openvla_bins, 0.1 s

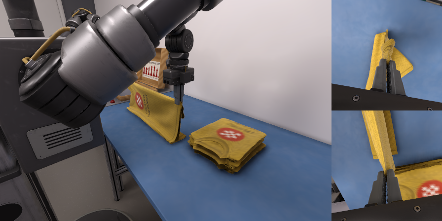R 49 -37 606, 2 92 39, 80 -25 54, 5. L -205 -172 934, 2 92 39, 81 -25 54, 4. Base. Camera 382, -2 -92 -40

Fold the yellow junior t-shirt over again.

125 128 125 128 128 128 16 125 128 126 128 128 128 13 128 128 128
